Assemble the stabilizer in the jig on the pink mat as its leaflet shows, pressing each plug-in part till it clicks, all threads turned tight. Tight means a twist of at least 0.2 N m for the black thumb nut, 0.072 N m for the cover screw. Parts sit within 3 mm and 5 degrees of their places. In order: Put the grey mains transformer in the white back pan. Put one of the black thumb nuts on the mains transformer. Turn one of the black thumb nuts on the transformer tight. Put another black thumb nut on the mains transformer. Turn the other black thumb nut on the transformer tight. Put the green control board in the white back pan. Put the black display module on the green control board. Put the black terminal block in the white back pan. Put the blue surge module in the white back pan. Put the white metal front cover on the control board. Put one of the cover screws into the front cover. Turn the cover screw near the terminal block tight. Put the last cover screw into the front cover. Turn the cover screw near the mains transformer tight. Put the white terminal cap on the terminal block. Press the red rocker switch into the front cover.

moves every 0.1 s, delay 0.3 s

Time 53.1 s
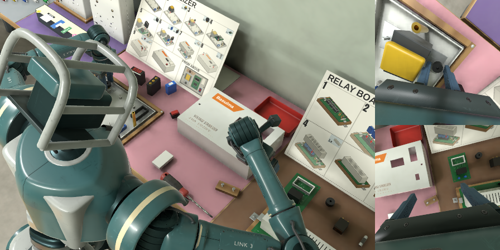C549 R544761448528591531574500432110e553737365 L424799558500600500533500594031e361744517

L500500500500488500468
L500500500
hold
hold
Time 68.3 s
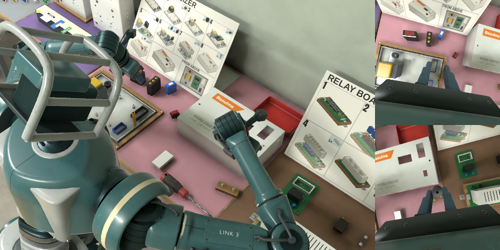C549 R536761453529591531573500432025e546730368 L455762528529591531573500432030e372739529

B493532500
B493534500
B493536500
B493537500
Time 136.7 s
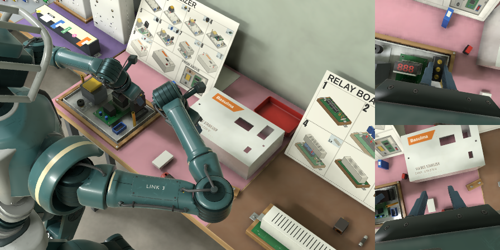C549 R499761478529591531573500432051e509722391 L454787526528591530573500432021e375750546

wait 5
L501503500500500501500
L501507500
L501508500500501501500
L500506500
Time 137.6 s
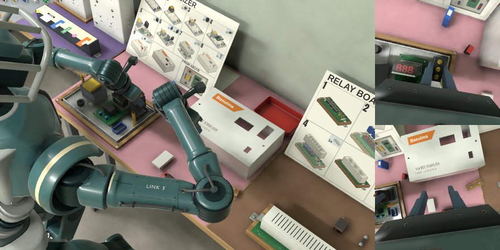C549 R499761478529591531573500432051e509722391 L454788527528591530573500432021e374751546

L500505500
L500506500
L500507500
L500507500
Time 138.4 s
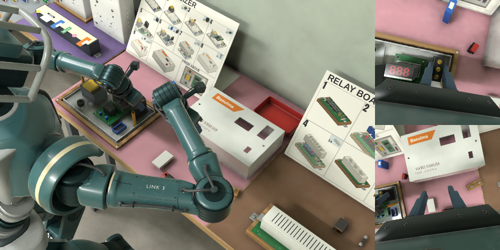C549 R499761478529591531573500432051e509722391 L455793527527591530573501431021e374753545

L500504500
L500507501
L501508501
L501511501499499501500
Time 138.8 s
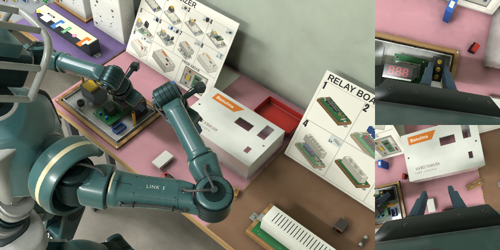C549 R499761478529591531573500432051e509722391 L455794527527591530573501431021e374753545

L501513502
hold
L501512502
hold
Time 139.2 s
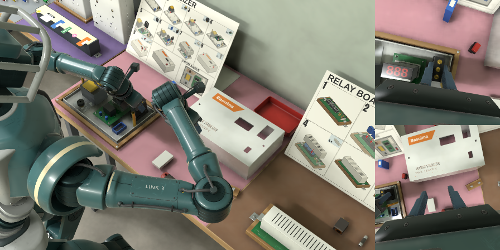C549 R498761478529591531573500432051e509722391 L455795527527591530573501432021e374753545

hold
L500506501
L500501500500500500500
L500499500
L500498500
hold
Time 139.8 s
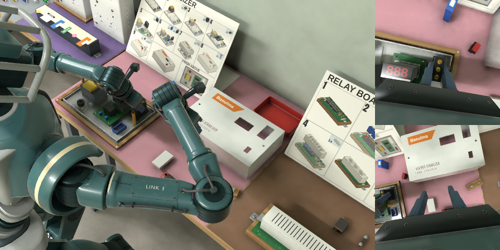C549 R499762478529591531573500432051e509722391 L455795527527591530573501431021e374753545

hold
L501500500
L501502501
L501506501
L501510501499500501500
L501512502
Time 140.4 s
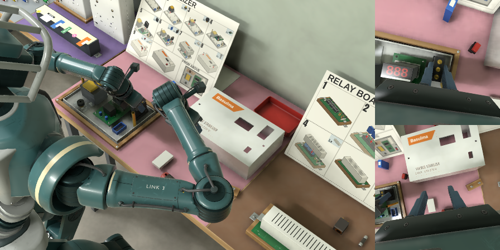C549 R499761478529591531573500432051e509722391 L455795527527591530573501431021e374753545

L501514502
L501515502
hold
hold
L501507501
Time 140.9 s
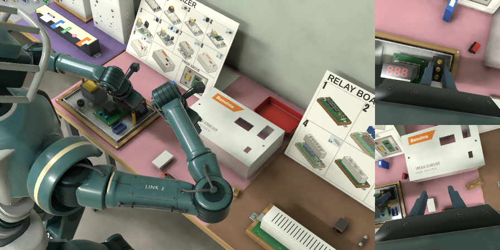C549 R498761478529591531573500432051e509722391 L455795527527591530573501431021e374753545

L500501500500500500500
L500499500
L500498500
hold
L500497500
hold
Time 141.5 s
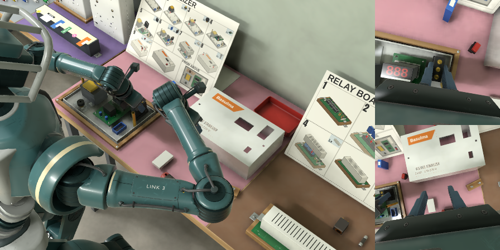C549 R499762478529591531573500432051e509722391 L455795527527591530573501431021e374754545

hold
L500498500
L500499500500500500512
L500500500
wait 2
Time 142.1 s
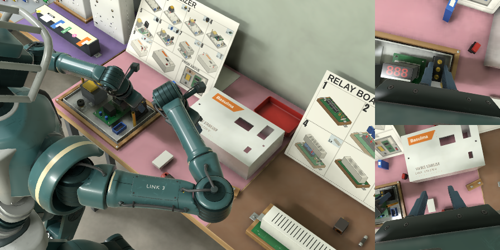C549 R499761478529591531573500432051e509722391 L455795527528591530573501431022e374753545

hold
hold
hold
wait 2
L500501500
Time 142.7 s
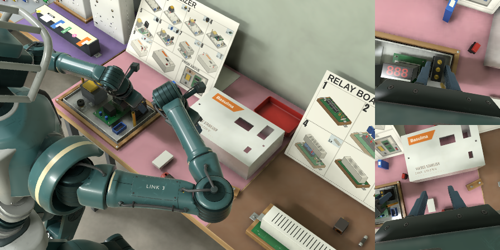C549 R499761478529591531573500432051e509722391 L455795527527591530573501431033e374753545

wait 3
L499497499
L498493498
L497486496
L495480495
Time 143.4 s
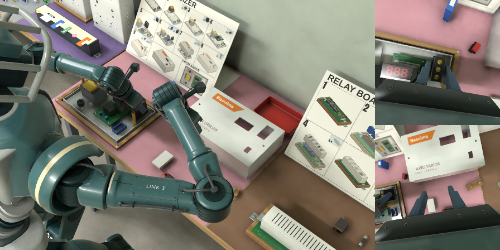C549 R499761478529591531573500432051e509722391 L455795527527591530573501431033e374754545

L496474495
L498471498500501500503
L504473505500502500500
L512477514500504500500
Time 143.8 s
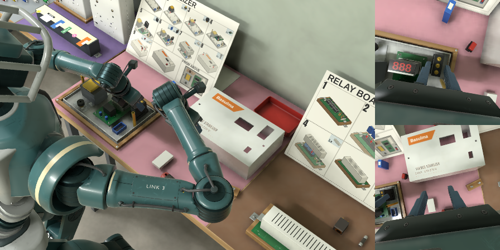C549 R499761478529591531573500432051e509722391 L453790525527591530573501431033e374752546

L522486526500506500500
L530495535500508500500
L533501538500508500500
L533503537500508500500
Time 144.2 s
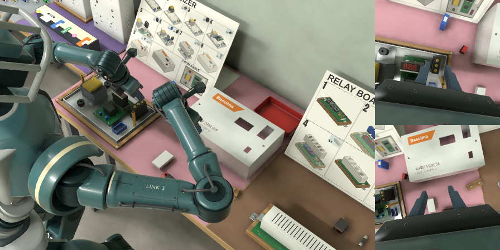C549 R499761478529591531573500432051e509722391 L454779526528591529571500430036e376746547

L528505532500507499500
L522508525500506499500
L514508517500504499500
L508507508
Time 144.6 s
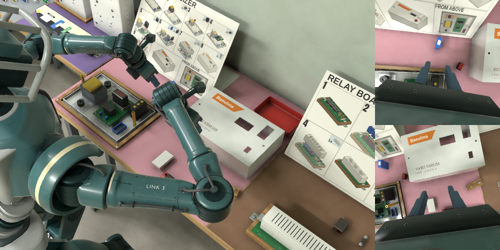C549 R499761478529591531573500432051e509722391 L469778543531592525562501421036e380742547

L503504503
hold
hold
L501503501
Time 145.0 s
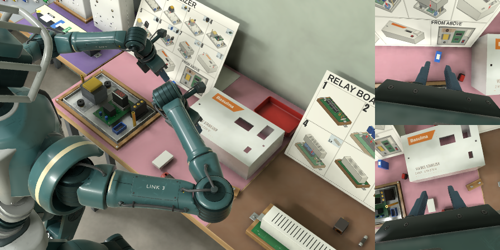C549 R499761478529591531573500432051e509722391 L475781550533592523557500418036e383741546

L502507502
L504512503
L506516503
L507519504500501501500
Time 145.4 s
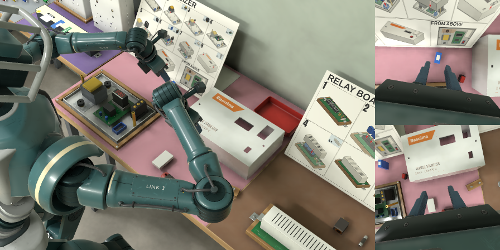C549 R499761478529591531573500432051e509722391 L476782551533592523557500418036e383742545

L507519504
L507518504
L506517504
L505514504
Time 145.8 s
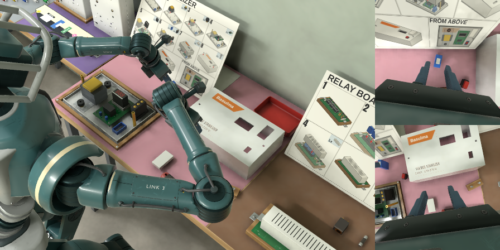C549 R499761478529591531573500432051e509722391 L478788552533592523557500418036e385744544

L504512503
L503508501
L501505501
hold
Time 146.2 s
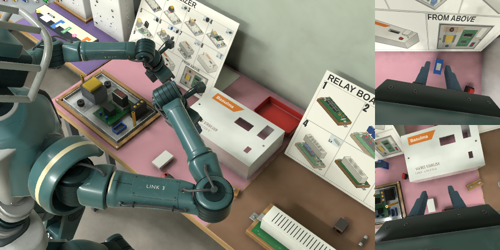C549 R499761478529591531573500432051e509722391 L481796554532592522556500417036e387746541

hold
L501500500501500500464
hold
L500499500500500500500
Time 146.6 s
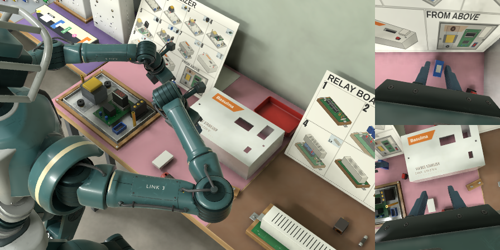C549 R499761478529591531573500432051e509722391 L481797554532592522556500417036e388747541

hold
hold
hold
hold
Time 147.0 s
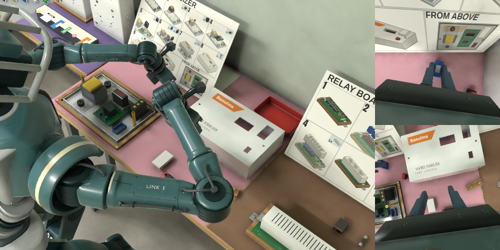C549 R499761478529591531573500432051e509722391 L481797554532592523556501417017e388747540

hold
L500495500
L500488500
L500477500
L499469500
L498461498
L495460493500499500500
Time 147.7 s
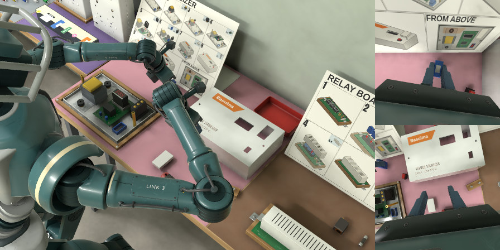C549 R499761478529591531573500432051e509722391 L481795554532592523556501417017e388746541

L487467486500498500500
L478479478500497500500
L470490469500496500500
L464497462499495501500
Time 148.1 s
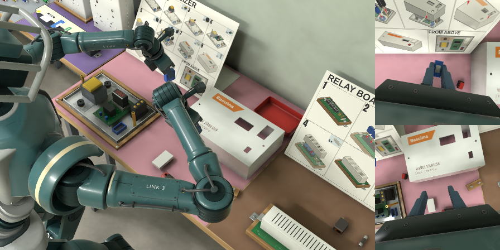C549 R499761478529591531573500432051e509722391 L480780553533592523557501418017e388739544

L461500459499494501500
L461501460500494500500
L461502458500494500500
L461502458499494501500e493504502
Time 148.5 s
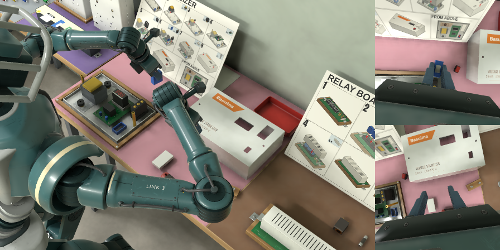C549 R499762478529591531573500432051e509722391 L468773541532591525562501421017e381740547

L462503459499494501500e497491504
L465506463500495501500e499482506
L473515471500496501500e501485504
L480524479499497501500
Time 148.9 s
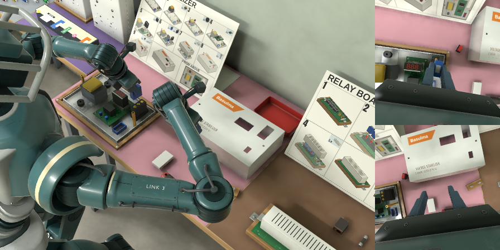C549 R499762478529591531573500432051e509722391 L452773523530591528568500427017e375743549

L489529488
L496529495499499500500
L499523499
L500514500
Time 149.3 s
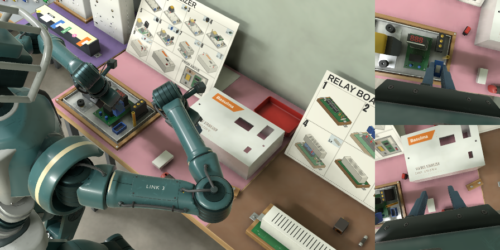C549 R499761478529591531573500432051e509722391 L440779511528591530573501431017e375739550

L500507500
hold
hold
hold
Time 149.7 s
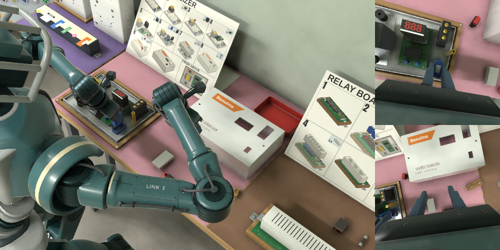C549 R499761478529591531573500432051e509722391 L439788509528591530573500432017e373744549

hold
hold
L500499500
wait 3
L501503500500500501500
L501507500500500502500
L501508500
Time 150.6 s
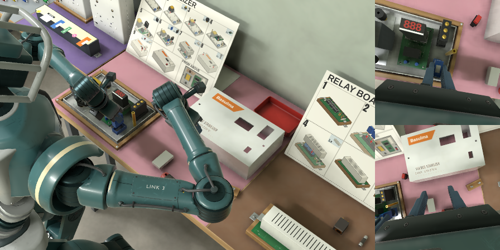C549 R499761478529591531573500432051e509722391 L439789509528591530573500432017e373744549

L501505500
L500505500
L500506500
L500506500
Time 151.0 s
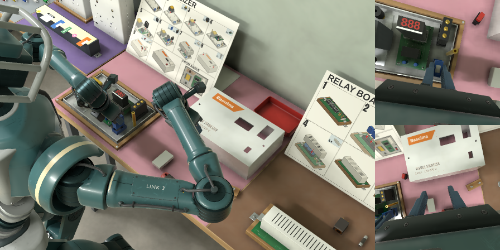C549 R499761478529591531573500432051e509722391 L439791510526592530573501432017e374745549

L500506500
hold
hold
L500501500
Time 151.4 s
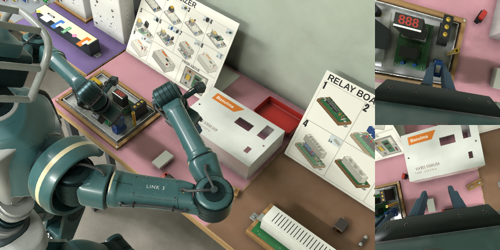C549 R499761478529591531573500432051e509722391 L439794510526592530573501432017e374746548

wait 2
L500503500
L500506500
L500509501
L501511501
L501511501
L501512501499500501500
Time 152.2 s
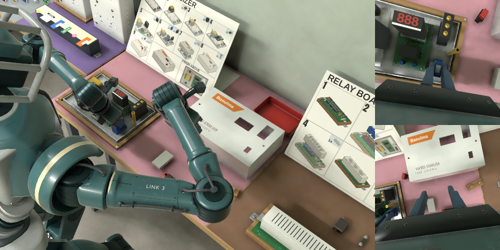C549 R499761478529591531573500432051e509722391 L439795510526592530573501432017e373747548

hold
hold
hold
L501504501
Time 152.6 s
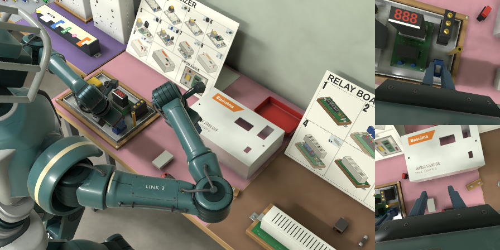C549 R499761478529591531573500432051e509722391 L439797510526592530573501432017e373748548

L500500500500500500500
L500499500
L500498500
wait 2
L500499500
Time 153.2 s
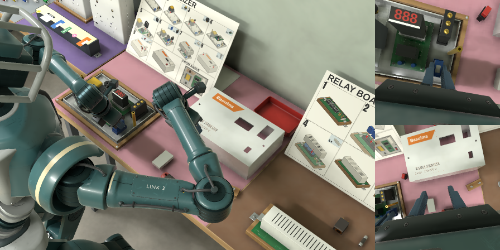C549 R499762478529591531573500432051e509722391 L439797509526592530573501432017e373748548

L500499500500500500512
L500500500
L500500500
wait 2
L499498499
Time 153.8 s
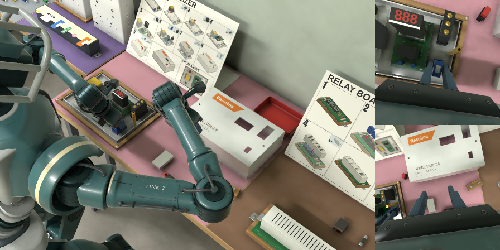C549 R499761478529591531573500432051e509722391 L439796510526592530573501432028e373748548

L498494498
L497487496
L496480495
L495474495e506486503
L494470497e506476506
